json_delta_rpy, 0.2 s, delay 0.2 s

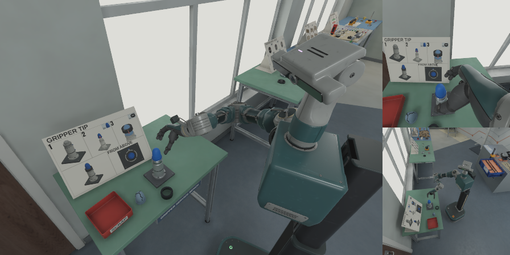R 527 -55 231, 40 44 -80, 75 -66 1, 79, tips 15 -1 125, 24 93 126, 7 93 126, -10 41 66, -21 39 60. Base. Camera 148 474 844, 33 -71 -63, -90 -43 1

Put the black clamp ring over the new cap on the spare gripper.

{"arm": {"position": {"x": -11.6, "y": 19.5, "z": -6.5}, "rotation": {"roll": -7.6, "pitch": 3.5, "yaw": 15.0}, "grip": 0.83}}
